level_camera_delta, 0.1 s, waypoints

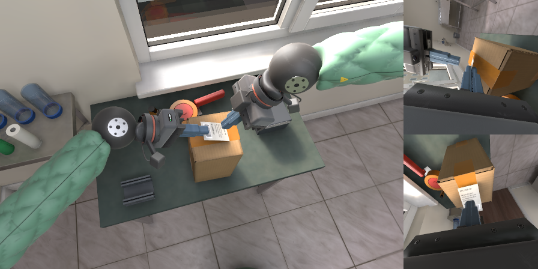R 77 500 251, -46 88 -9, 19 0 -98, 0. L 17 519 239, 89 42 17, -42 91 -8, 0. Base. Camera 805, 3 91 40, 100 -3 0

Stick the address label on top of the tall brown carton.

R500502500500500500500 L500502500500500500501 B500500500
